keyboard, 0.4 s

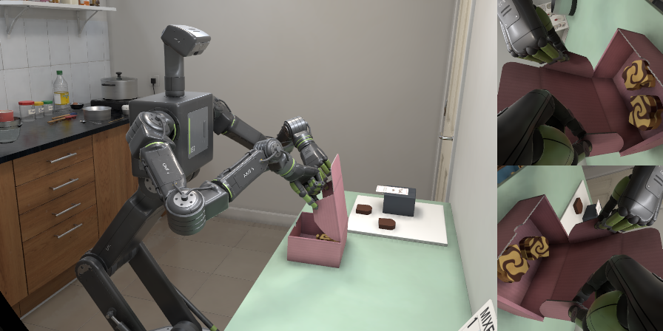R 201 481 1314, 53 80 -29, 48 0 88, 0, tips 16 41 123, 17 54 124, 6 45 63, -10 43 56, -22 42 51. L 256 478 1481, 60 79 -6, 10 0 100, 0, tips 16 -41 123, 17 -53 125, 6 -45 62, -10 -43 56, -22 -42 51. Base. Camera 662, 0 27 96, 100 -2 0

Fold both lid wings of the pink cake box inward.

R> a28 f31 w6 k7 q4 l13 index 0 -1 -1 L> a28 f31 w11 k2 e4 l14
